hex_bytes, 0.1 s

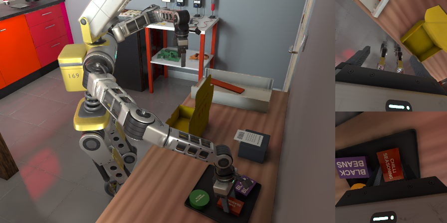R 207 812 593, 20 97 -13, -53 0 -85, 53. L 58 541 1244, 0 100 0, 10 0 -99, 110. Base. Camera 841, -1 57 82, 100 2 0

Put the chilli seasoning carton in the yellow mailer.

7F57F973A7F97FF81B870800800800800800800000800800800
